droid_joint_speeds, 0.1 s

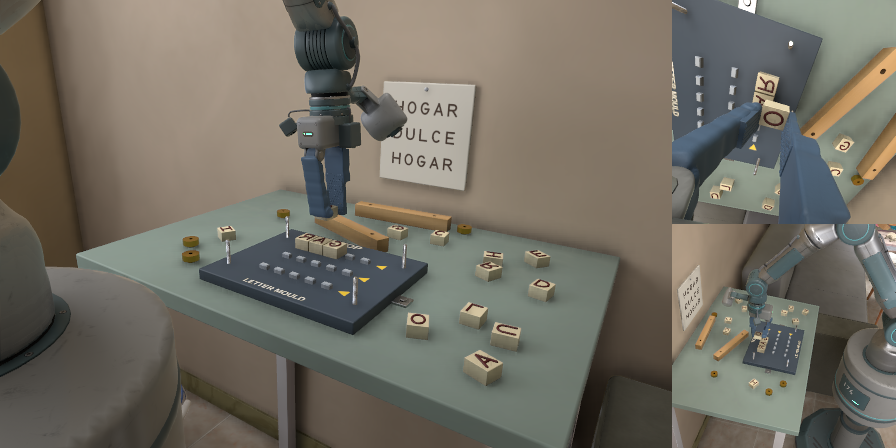R joints 46 33 107 -7 40 97, 383 -390 83, -6 -5 -100, 68 -73 0, 28. Torso joints 151. Base. Camera -348 -220 311, 92 -22 -32, -22 -97 2

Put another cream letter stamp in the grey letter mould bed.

[0.33, 0.05, 0.16, -0.05, -0.24, -0.28, 0.82, 0.000, 0.000, 0.000, 0.00]
